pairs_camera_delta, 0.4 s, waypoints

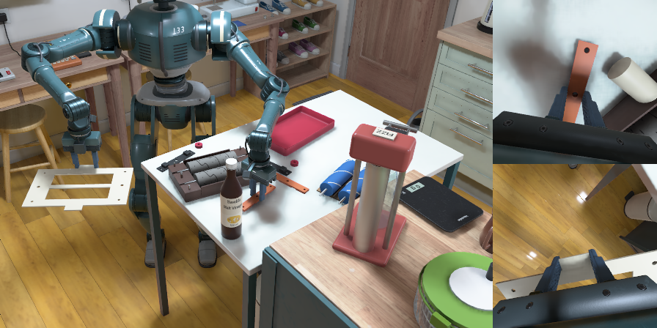R -516 8 1703, -1 82 57, 100 -2 6, 49. L 37 101 1736, -2 82 57, -76 -38 52, 27. Base. Camera 1099, 2 -82 -57

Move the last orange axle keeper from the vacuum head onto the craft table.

R: position x=+0 y=+0 z=+0 rotation rx=-0.3 ry=-0.1 rz=-0.3 grip=-10 | L: position x=+0 y=+7 z=+5 rotation rx=-0.1 ry=+0.6 rz=+0.3 grip=+17 | base forward=+0 left=+0 turn_left=+0.0
